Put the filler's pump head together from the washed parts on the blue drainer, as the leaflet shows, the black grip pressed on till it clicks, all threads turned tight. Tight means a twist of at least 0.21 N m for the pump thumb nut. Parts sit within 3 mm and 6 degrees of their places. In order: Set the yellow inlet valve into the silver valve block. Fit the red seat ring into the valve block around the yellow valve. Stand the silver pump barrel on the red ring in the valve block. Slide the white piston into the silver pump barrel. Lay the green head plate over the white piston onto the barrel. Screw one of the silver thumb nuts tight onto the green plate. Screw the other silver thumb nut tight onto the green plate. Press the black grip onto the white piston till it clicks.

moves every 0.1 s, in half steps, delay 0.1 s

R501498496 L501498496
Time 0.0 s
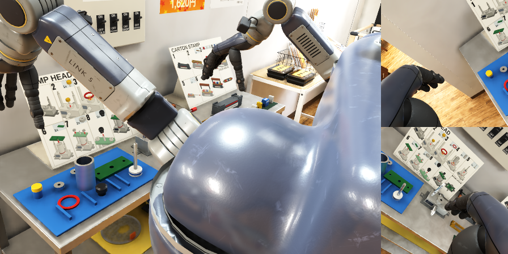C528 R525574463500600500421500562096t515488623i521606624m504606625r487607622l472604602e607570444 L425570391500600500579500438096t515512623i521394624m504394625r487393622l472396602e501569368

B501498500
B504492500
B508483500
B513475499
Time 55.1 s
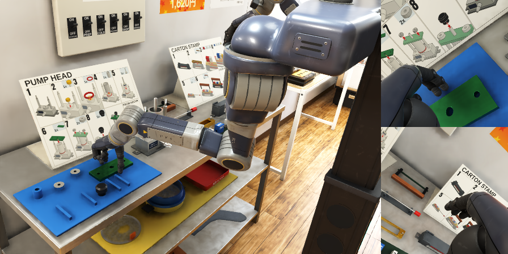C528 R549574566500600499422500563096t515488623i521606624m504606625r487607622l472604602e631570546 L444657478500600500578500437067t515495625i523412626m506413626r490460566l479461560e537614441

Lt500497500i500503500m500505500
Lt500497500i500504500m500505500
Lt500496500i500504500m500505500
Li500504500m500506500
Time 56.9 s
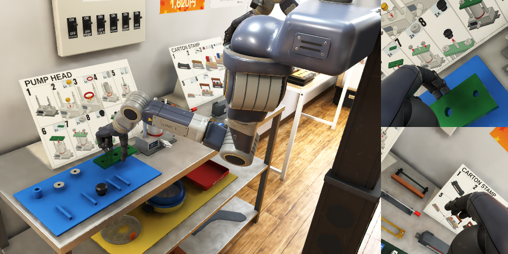C528 R549574566500600499422500563096t515488623i521606624m504606625r487607622l472604602e631570546 L450641481500600500578500437053t515489625i524421625m506421626r490460558l479460553e541611445

L550410533e523470530
L551414535r499499499l500499499e523466532
L550418543
L552422551
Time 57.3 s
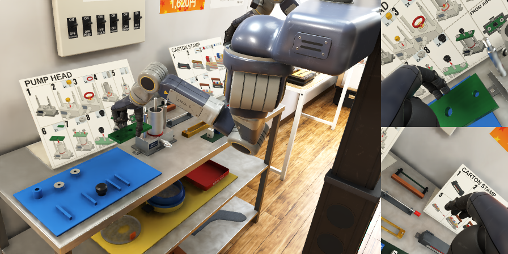C528 R549574566500600499422500563096t515488623i521606624m504606625r487607622l472604602e631570546 L460625488500600500578500437053t515489625i524421625m506421626r490459557l478459552e545606449

L550426560r500499499l500499499
L547434567
L541446576e516454532
L535460584
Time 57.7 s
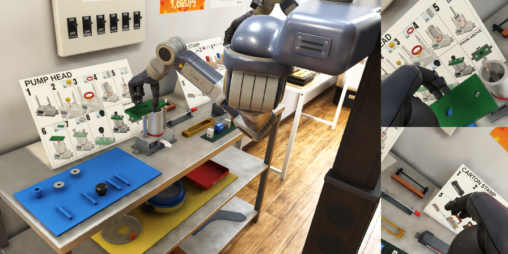C528 R549574566500600499422500563096t515488623i521606624m504606625r487607622l472604602e631570546 L470610503500600500578500437053t515489625i524421625m506421626r490458556l478458551e549598456

L525478584
L512494574
L506502559
L502506544
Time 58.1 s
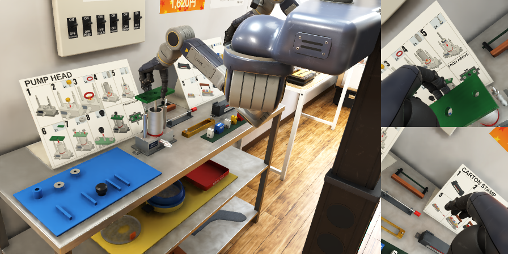C528 R549574566500600499422500563096t515488623i521606624m504606625r487607622l472604602e631570546 L475607522500600500578500437053t515489625i524421625m507421626r490458556l478458551e549589462

L500504523
hold
hold
L501498496
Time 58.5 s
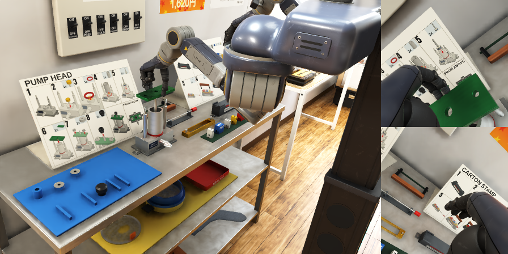C528 R549574566500600499422500563096t515488623i521606624m504606625r487607622l472604602e631570546 L475607525500600500578500437053t515489625i524421625m507421626r490458556l478458551e548589463

L500500497
L500510497499500502500
L500518497498500503500
L501512498
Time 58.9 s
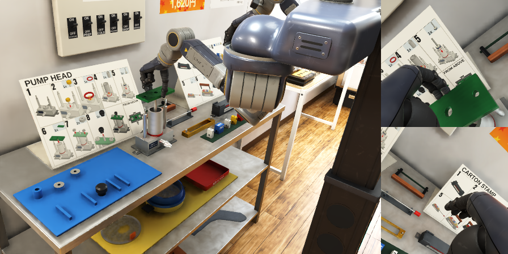C528 R549574566500600499422500563096t515488623i521606624m504606625r487607622l472604602e631570546 L475610525499600499578500437053t515489625i524421625m507421626r490458556l478458551e548590462

L501504498
L501504496
L501510496
L500516497e504502498
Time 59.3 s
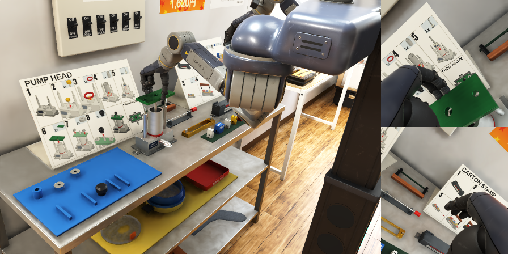C528 R549574566500600499422500563096t515488623i521606624m504606625r487607622l472604602e631570546 L475611525499600499578500437053t515489625i524421625m507421626r490458556l478458551e548591461

L501518498
L501514498
L501512496
L501510496
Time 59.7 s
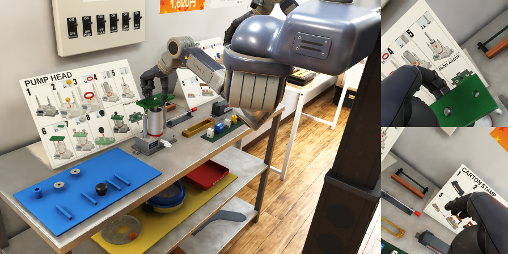C528 R549574566500600499422500563096t515488623i521606624m504606625r487607622l472604602e631570546 L475615526499600499578500437053t515489625i524421625m507421626r490458556l478458551e549592460

L500506497
L501502498
hold
hold
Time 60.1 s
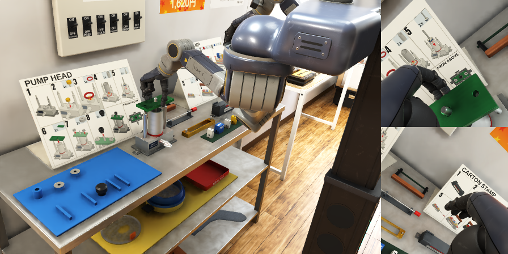C528 R549574566500600499422500563096t515488623i521606624m504606625r487607622l472604602e631570546 L475617526499600499578500437053t515489625i524421625m507421626r490458556l478458551e549593460

hold
hold
Lm500509497r500499500
L501496496
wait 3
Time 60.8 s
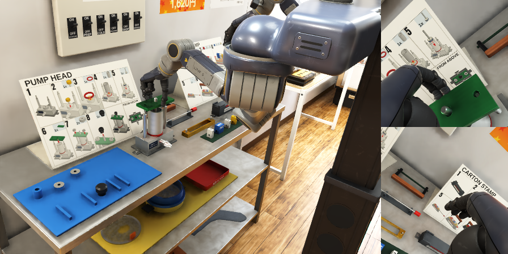C528 R549574566500600499422500563096t515488623i521606624m504606625r487607622l472604602e631570546 L475617526499600499578500437053t516489625i524421625m507421625r490457556l478458551e549593460

L498502493506502495500
L496510492512502491500
L496516492508500493500
L498520496
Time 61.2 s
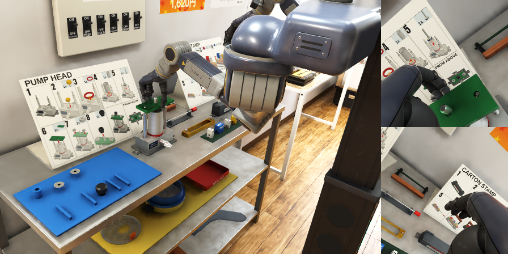C528 R549574566500600499422500563096t515488623i521606624m504606625r487607622l472604602e631570546 L474619525503600504577500436053t516489625i524421625m507421625r490457556l478458551e549594459

L501518498498500503500
L503514500492500507500
hold
hold
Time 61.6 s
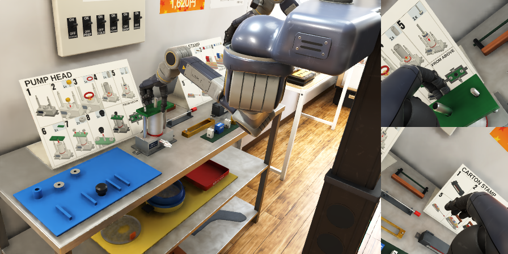C528 R549574566500600499422500563096t515488623i521606624m504606625r487607622l472604602e631570546 L475623525500600501577500436053t516489625i524421625m507421625r490457556l478458551e549596458

hold
L501498498t500488499i499504500m499507499
Lt500496500i500501500m500502500
L501498496t500501500i500499500m500499500
L501498496t500502500i500498500m501498500
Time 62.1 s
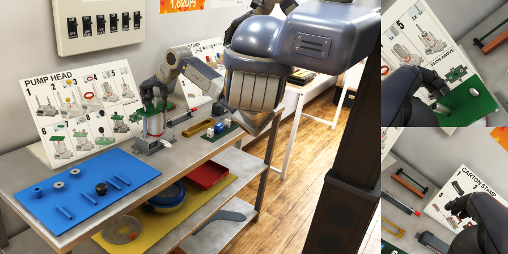C528 R549574566500600499422500563096t515488623i521606624m504606625r487607622l472604602e631570546 L475623526500600501577500436054t516490625i524421625m506421625r490457556l478458551e548596458

Lt500503500i500497500m500497500
Lt500504500i500496500m500496500
Li500496500m500496500
Lt499500500i500496500m500496500r500500503l500500503
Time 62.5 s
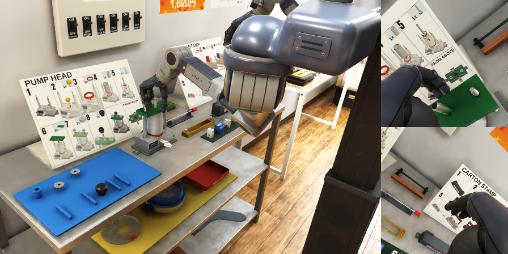C528 R549574566500600499422500563096t515488623i521606624m504606625r487607622l472604602e631570546 L475623525500600501577500436060t516493625i524417625m507418625r490457556l478458551e549596458

Li500498500r500501504l501502505
Lr500502507l501502506
Ll500501503
Lr500500503l500500502
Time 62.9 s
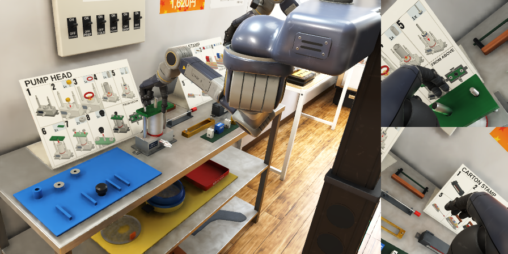C528 R549574566500600499422500563096t515488623i521606624m504606625r487607622l472604602e631570546 L475623525500600501577500436064t515493625i524414625m507414625r490459562l479460556e549596458

Lr500500502l500500502
L500496497t500497500i500504500m499504500r500501503l501501503
L496478492t500496500i500505500m499505500
L489460484i500505500
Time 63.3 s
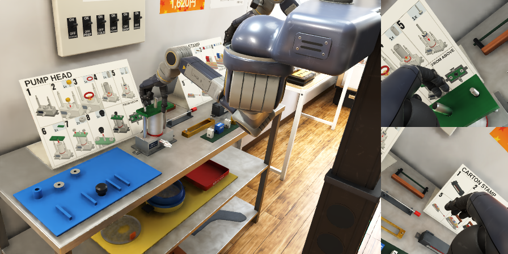C528 R549574566500600499422500563096t515488623i521606624m504606625r487607622l472604602e631570546 L475622525501600501577500436061t515492625i524416625m506416625r490460565l479460559e548596458

L476462472500502500500t500497500m500503500
L463474460t499500500i500501500m500501500e486490509
L447494443t500493500i499504500m500504500r500500499l500500499e479500504
L436508432500502500500t500498500i500501500m500501500r499500500l500501500e471510498
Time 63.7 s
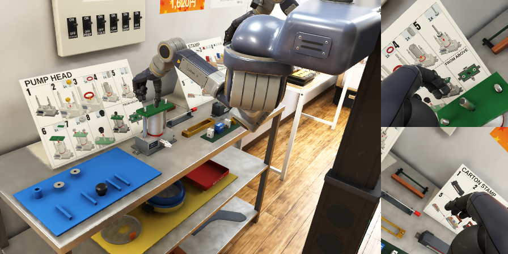C528 R549574566500600499422500563096t515488623i521606624m504606625r487607622l472604602e631570546 L466616517500600501576500436053t515488625i524420625m506420625r490460566l479461560e545594460

L432522427t500494500i500503500m500503500r500500499l500500499e465516496
L432528427500502500500t500501500i500498500m500498500r500500501l500500501e463518492
L434536428499504502500e460520490
L435538429500504500500e458518489
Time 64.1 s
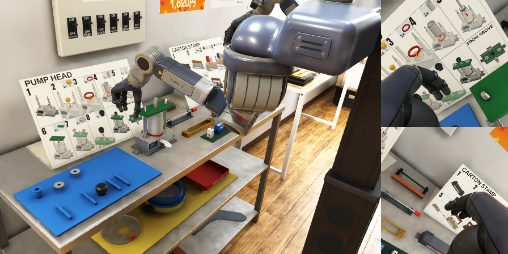C528 R549574566500600499422500563096t515488623i521606624m504606625r487607622l472604602e631570546 L453621503500600500575500434049t515485625i524421625m506421625r490460566l479461560e539597459

L437540431500502500500e456516489
L436540432500502500500e454514488
L436544432500504500500l500500499e451514486
L439546432e450514483
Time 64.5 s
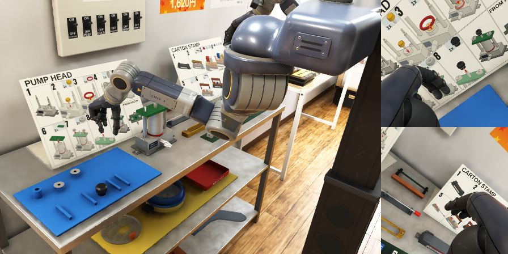C528 R549574566500600499422500563096t515488623i521606624m504606625r487607622l472604602e631570546 L439630489501600500574500432052t515486625i523420625m506419625r490460567l478461560e530600456

L440546433502502501500e450512483
L441544436502502501500e450508483
L446540442e453504483
L454536451499502502500e459502484
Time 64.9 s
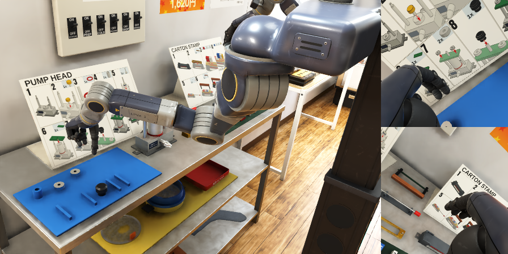C528 R549574566500600499422500563096t515488623i521606624m504606625r487607622l472604602e631570546 L424641473501600500572500431052t515487625i523420625m506419625r490460567l478461559e516603452

L464528461
L473520470
L486510482
hold
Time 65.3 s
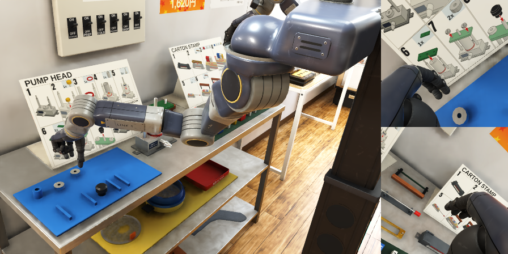C528 R549574566500600499422500563096t515488623i521606624m504606625r487607622l472604602e631570546 L418646467500600500572500430052t515487625i523420625m506419625r490460567l478461559e511603450

hold
L501498498
hold
L500508497t500495500i500505500m500505500
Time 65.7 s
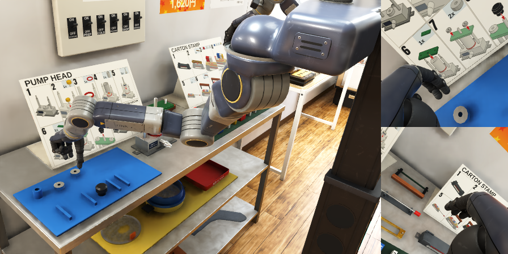C528 R549574566500600499422500563096t515488623i521606624m504606625r487607622l472604602e631570546 L418646467500600500572500430052t515487625i523420625m506419625r490460567l478461559e511603449

L501526498
L501538498t500495500i500505500m500505500
L502540497t500495499i500505500m500505500
L502536497t500495499i500505500m500505500
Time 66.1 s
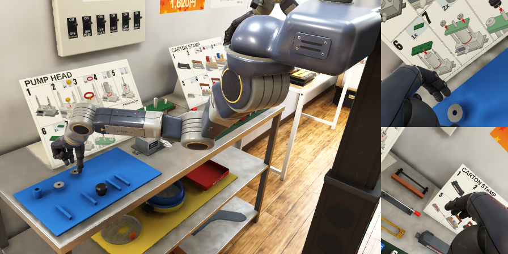C528 R549574566500600499422500563096t515488623i521606624m504606625r487607622l472604602e631570546 L418652467500600500572500430042t515482625i523425625m506425625r490460567l478461559e511605448

L500526497i500505500m500505500
L500516497t500497500i500505500m500505500
Lt500497500i500505500m500505500
Li500505500m500505500
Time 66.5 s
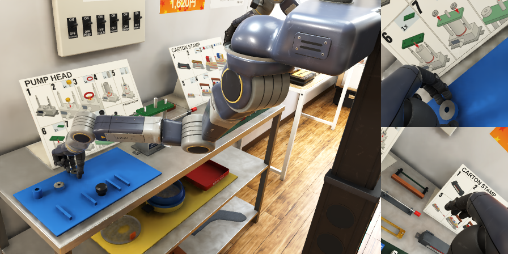C528 R549574566500600499422500563096t515488623i521606624m504606625r487607622l472604602e631570546 L418658467500600500572500430031t515477624i523431625m506431625r490460567l478461559e511606446

Lt500497500i500505500m500505500
Lt500497500i500505500m500505500
L501500498t500496500i500501500m500505500
Lt500499500i500502500m500501500
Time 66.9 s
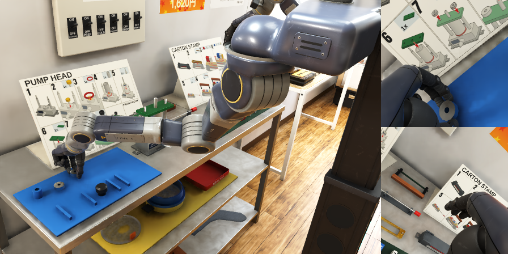C528 R549574566500600499422500563096t515488623i521606624m504606625r487607622l472604602e631570546 L418657467500600500572500430024t515475624i524436626m506437626r490460567l478461559e511606446

Lt500494499i500503499m500501499r500500498l501500499
Lt501490498i499506498m500503498r500500497l501500497
Lt500492498i499504498
Lt501491498i499505499m500504499r500500497
L501500498r500500497l501499498
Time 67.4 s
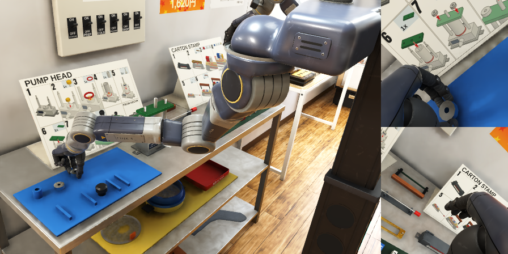C528 R549574566500600499422500563096t515488623i521606624m504606625r487607622l472604602e631570546 L418658467500600500572500430023t515474624i524436625m506437625r490460563l479461557e511606446

Ll501499498
Lr500500497l501499498
Lr500500497l500500498
hold
L501498498r500499497l500500498
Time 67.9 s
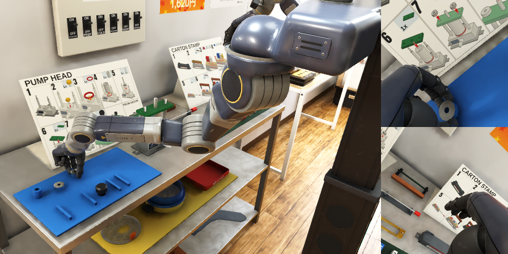C528 R549574566500600499422500563096t515488623i521606624m504606625r487607622l472604602e631570546 L418658467500600500572500430022t515474624i524436626m506437625r490460560l479460554e511607446

L503486502
L508468506501498498500e506490515
L518450516500494500500r500499499l500499499e519486522
L530440530500492500500e532488524
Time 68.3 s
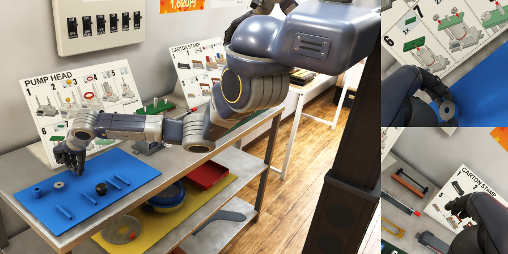C528 R549574566500600499422500563096t515488623i521606624m504606625r487607622l472604602e631570546 L419653469500600500573500431022t515474624i524436626m506437625r490459557l479460552e514605449

L543434542500490500500e541488526
L550432550500486500500t501490498i499506498m500505498r499499499l500499499e547486527
L552434554500484500500t501489498i499507498e550482527
L554436555500482500500t501488497r499499499e550478527
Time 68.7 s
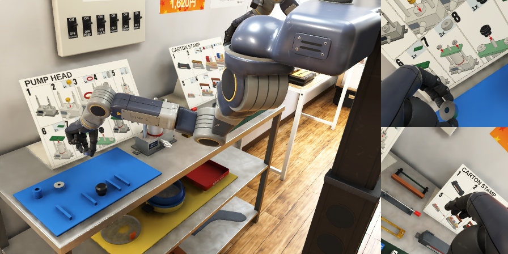C528 R549574566500600499422500563096t515488623i521606624m504606625r487607622l472604602e631570546 L428641477500600500578500437022t515474624i524436626m506437625r490458557l478459551e521603453

L554436555500480500500m500505498r500499499
L555438556500478500500
L557442557500478500500r500499500
L560444560500478497500
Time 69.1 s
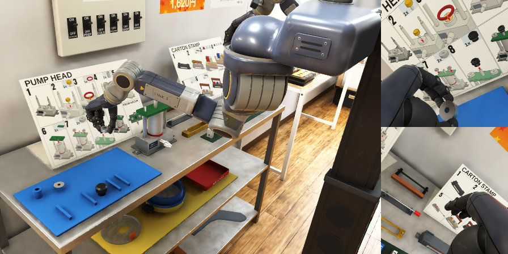C528 R549574566500600499422500563096t515488623i521606624m504606625r487607622l472604602e631570546 L441625492499600500588501452022t515474624i524437626m506437625r490457556l478458551e535597459

L560446560500478497500e539464522
L562448561500478500500e538464519
L562452564500478500500e534466515
L564456565500478500500e526466515
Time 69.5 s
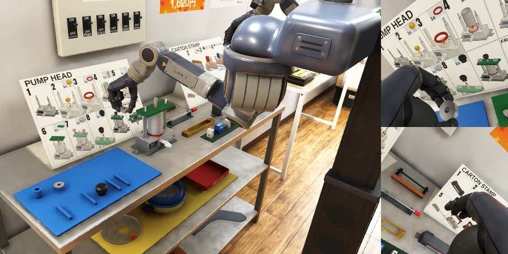C528 R549574566500600499422500563096t515488623i521606624m504606625r487607622l472604602e631570546 L453615504500600500594500465022t515474624i524437626m506437625r490457556l478458551e542592462

L564462565500480500500e522466514
L567468565500482500500
L568478566500482500500
L567490565501484498500
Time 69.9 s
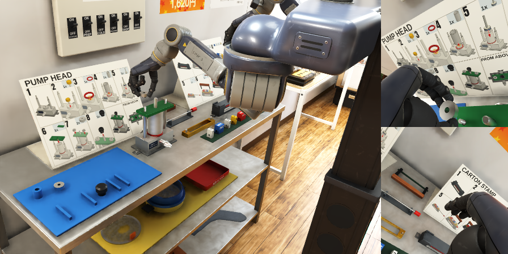C528 R549574566500600499422500563096t515488623i521606624m504606625r487607622l472604602e631570546 L467607519500600500598500480022t515474624i524437626m506437625r490457556l478458551e548585465

L558508556501488498500
L548522546500492500500
L535528534500494500500
L523528520501496498500
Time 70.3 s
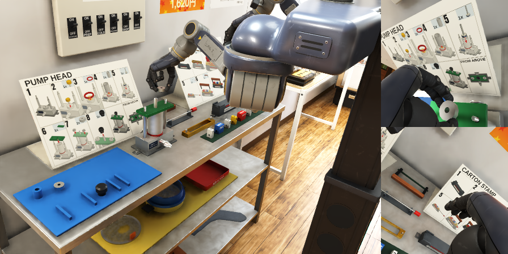C528 R549574566500600499422500563096t515488623i521606624m504606625r487607622l472604602e631570546 L480608532500600499599500490022t515474624i524437626m506437625r490457556l478458551e549581466

L512518507
hold
hold
hold
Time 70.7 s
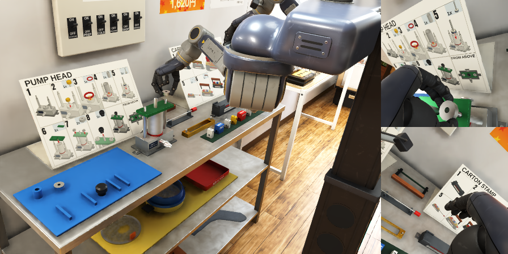C528 R549574566500600499422500563096t515488623i521606624m504606625r487607622l472604602e631570546 L483612535500600500600500491022t515474624i524437626m506437625r490457556l478458551e548581466

hold
hold
L498496496
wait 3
L501512496e503500500
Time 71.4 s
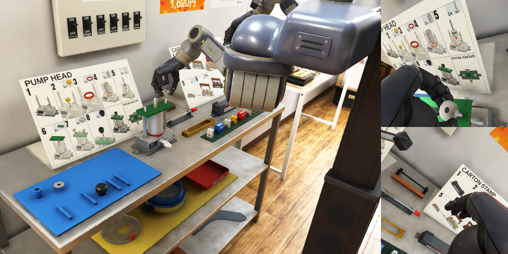C528 R549574566500600499422500563096t515488623i521606624m504606625r487607622l472604602e631570546 L483612535500600500600500491022t515474624i524437626m506437625r490457556l478458551e548581466

L499524494500498500500
L499518494
L498506496t502488497
L500504497
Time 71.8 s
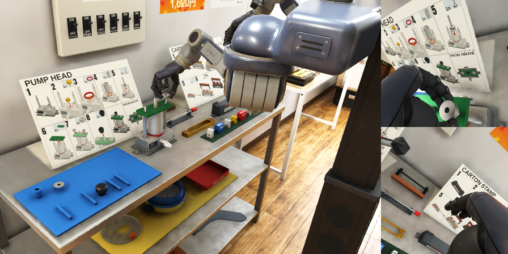C528 R549574566500600499422500563096t515488623i521606624m504606625r487607622l472604602e631570546 L483616535500600500600500492022t515474624i524437626m506437625r490457556l478458551e549582466

L501510496
L501514496
L502514497502506501500
L501508498500534500500
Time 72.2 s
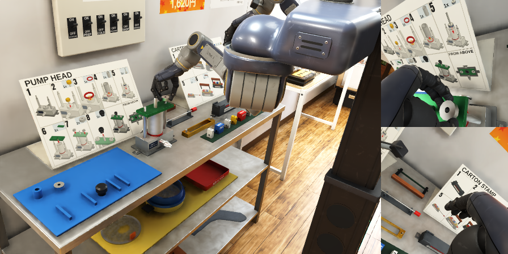C528 R549574566500600499422500563096t515488623i521606624m504606625r487607622l472604602e631570546 L483618535500600500600500492022t516474624i524436626m506437625r490457556l478458551e548583466

L500502497500564500500
L500500497500576500500
L500500497500572500500e508514489
L501500498502546501500
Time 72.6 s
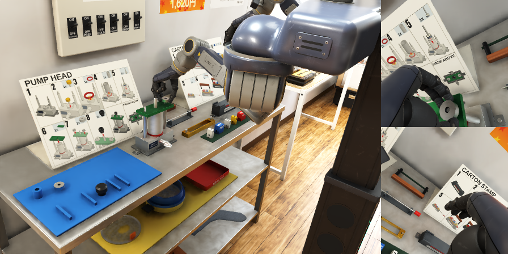C528 R549574566500600499422500563096t515488623i521606624m504606625r487607622l472604602e631570546 L483619535500600499586500448022t517474624i524436626m506438625r490457556l478458551e552589461

hold
L500498497t499489498
hold
L500500497t499491498i499506498m500503499
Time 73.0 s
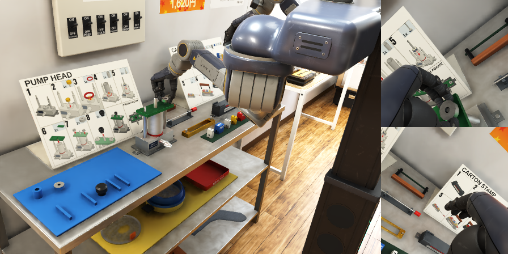C528 R549574566500600499422500563096t515488623i521606624m504606625r487607622l472604602e631570546 L483619535500600500578500437022t517474624i524436626m506438625r490457556l478458551e552589461

L500500497t500497499i500502499m500501499
L498500499t501500500i500499500m500499500
L497502500t501502500i500497500m500498500
L497502500t500503500i500496500m500496500
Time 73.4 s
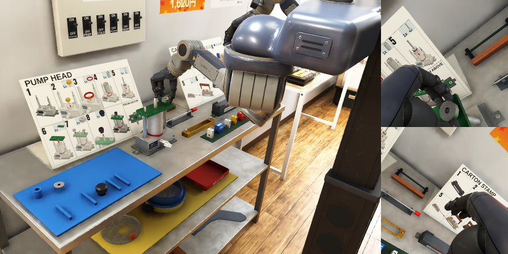C528 R549574566500600499422500563096t515488623i521606624m504606625r487607622l472604602e631570546 L483619535500600500578500437024t517476625i524436625m506437625r490457556l478458551e552589461

L496500502t500503499i500495500m500495500
L496500502t499506499i500491500m500490500r500502504l500502504
L496500502t499506500i500493500r500501503l500501503
L494500501r500502507l501502506
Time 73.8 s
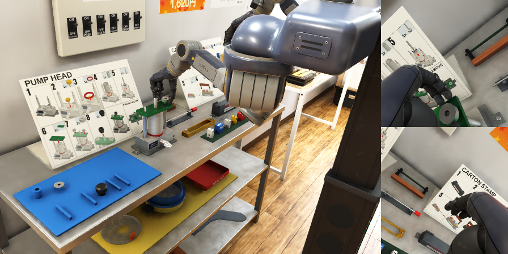C528 R549574566500600499422500563096t515488623i521606624m504606625r487607622l472604602e631570546 L482620537500600500578500437041t516483624i524427626m506428625r490458559l478460553e550589462

L483500492t499501500r500500504l501501503
L470498487t499499500r500500504l500500503
L463498500t499498500r500500502l500500502
L464498518t500495500r500500502
